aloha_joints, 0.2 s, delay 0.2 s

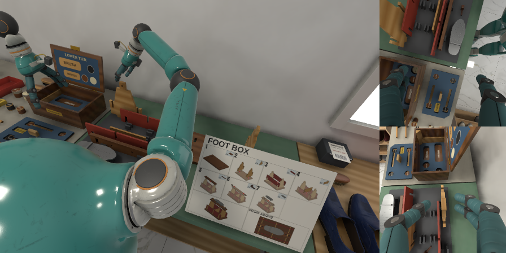R joints 114 32 -68 53 108 -75 58, 633 57 271, 13 49 -86, 98 -21 3, 45, tips 0 -32 145, 12 31 147, -12 31 147. L joints 85 84 -39 112 -66 97 -126, 424 248 271, 1 -26 -97, -100 1 -1, 126, tips 0 75 145, 12 -74 147, -12 -74 147. Torso joints 441. Base. Camera -151 -279 711, 75 0 -66, 9 -99 11
[1.488, 1.468, -0.676, 1.947, -1.151, 1.693, -2.208, 1.00, 0.000, 0.075, 0.145, 0.012, -0.074, 0.147, -0.012, -0.074, 0.147, 1.995, 0.563, -1.184, 0.929, 1.876, -1.308, 1.005, 0.36, 0.000, -0.032, 0.145, 0.012, 0.031, 0.147, -0.012, 0.031, 0.147, 0.441, 0.000, 0.000, 0.000]

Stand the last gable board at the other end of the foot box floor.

[1.488, 1.467, -0.676, 1.947, -1.151, 1.694, -2.208, 1.00, 0.000, 0.075, 0.145, 0.012, -0.074, 0.147, -0.012, -0.074, 0.147, 1.975, 0.566, -1.186, 0.946, 1.867, -1.293, 1.007, 0.36, 0.000, -0.032, 0.145, 0.012, 0.031, 0.147, -0.012, 0.031, 0.147, 0.441, 0.000, 0.000, 0.000]
